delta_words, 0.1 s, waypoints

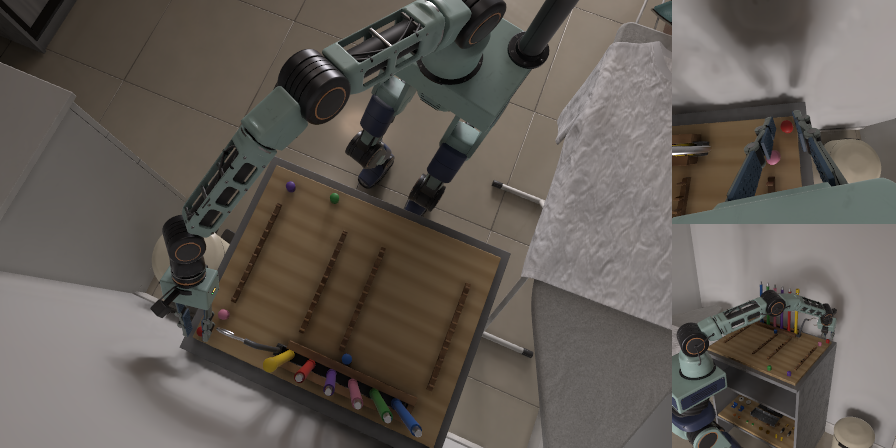R -315 1028 0, -13 82 -56, -97 1 24, 33. Base. Camera 1100, -1 97 22, 100 1 0

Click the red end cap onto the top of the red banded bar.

R down 20 tipaway 0 B500500500
